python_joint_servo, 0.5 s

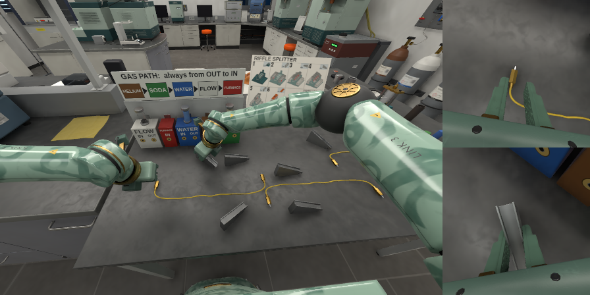R joints 100 8 -116 79 -105 52 -170, 547 31 32, 25 28 -93, 77 -64 1, 19. L joints 104 53 -114 134 79 -85 114, 426 206 79, 42 0 -91, 0 -100 1, 23. Torso joints 355. Base. Camera 141 -7 493, 70 -6 -71, -8 -100 0
right.servo_j([1.740, 0.145, -2.033, 1.386, -1.839, 0.916, -2.960])
right.gripper.move(0.019)
left.servo_j([1.820, 0.923, -1.997, 2.340, 1.383, -1.480, 1.993])
left.gripper.move(0.023)
torso.move(0.355)
base.move(0.000, 0.000, 0.000)

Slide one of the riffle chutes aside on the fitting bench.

right.servo_j([1.759, 0.208, -2.058, 1.510, -1.905, 0.892, -2.865])
right.gripper.move(0.015)
left.servo_j([1.820, 0.924, -1.997, 2.341, 1.383, -1.481, 1.993])
